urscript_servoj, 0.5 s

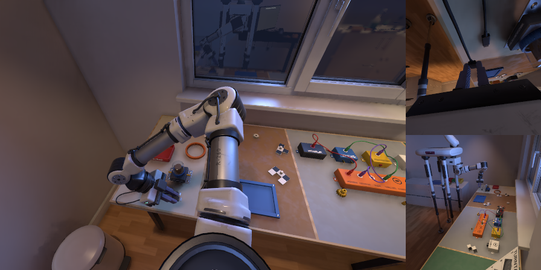R joints 2 106 -116 124 102 -96 21, 493 169 821, 9 -62 -78, 99 10 3, 16. Torso joints 614. Base. Head 10 44. Camera 251 15 1409, 71 12 -69, 17 -98 0
servoj([0.0428, 1.8438, -2.0245, 2.1723, 1.7758, -1.6831, 0.3585])
rq_move(219)
set_torso([0.614])
set_base([0.000, 0.000, 0.0000])
set_head([0.1736, 0.7682])

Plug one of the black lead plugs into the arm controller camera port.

servoj([0.4345, 1.9903, -1.7502, 2.3780, 1.8106, -1.7168, 0.3768])
rq_move(254)
set_base([0.000, 0.000, -0.0001])
set_head([0.1758, 0.7685])
